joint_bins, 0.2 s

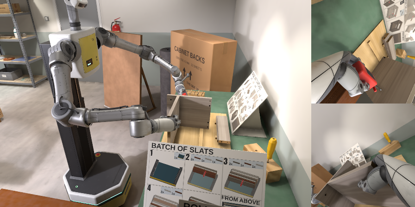R joints 25 52 -17 81 119 -43 12, 704 -326 924, 5 95 -31, 100 -5 0, 9, tips 17 39 134, 25 64 135, 6 64 136, -11 64 131. L joints 53 41 -64 73 126 -35 82, 723 69 847, 1 -100 7, -41 6 91, 35, tips 14 -25 133, 26 -76 136, 6 -76 135, -12 -66 130. Torso joints 858. Base. Camera 846 -1299 1509, -20 87 -45, 98 21 -3

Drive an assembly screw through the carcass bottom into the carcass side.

128 128 128 128 128 128 128 0 128 128 128 128 128 128 128 128 128 128 129 128 128 128 128 128 128 128 128 50 128 128 128 128 128 128 128 128 128 128 130 128 128 128 128 128
